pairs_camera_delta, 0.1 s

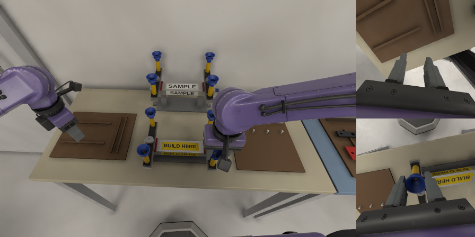R 115 107 502, 0 61 79, -100 -3 3, 38. L -338 47 546, 0 61 80, 80 47 -36, 38. Base. Camera 1464, 0 -61 -79

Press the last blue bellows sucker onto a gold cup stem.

R: position x=+0 y=-1 z=-1 grip=+14 | L: position x=+0 y=+0 z=+0 | base forward=+0 left=+0 turn_left=+0.0
